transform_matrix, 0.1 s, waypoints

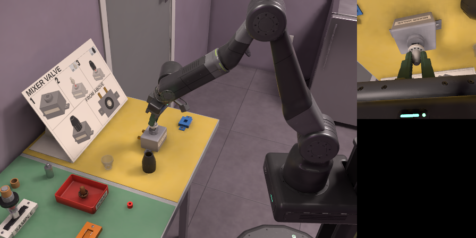R 586 -173 107, 28 -13 -95, 43 90 0, 15. Camera 495 892 965, 0 -78 -62, -100 -2 2
matrix: -0.855 0.433 0.285 0.586 0.412 0.901 -0.134 -0.173 -0.315 0.002 -0.949 0.107; gripper: 0.015

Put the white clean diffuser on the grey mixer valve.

matrix: -0.855 0.433 0.285 0.586 0.412 0.901 -0.134 -0.172 -0.315 0.003 -0.949 0.099; gripper: 0.000
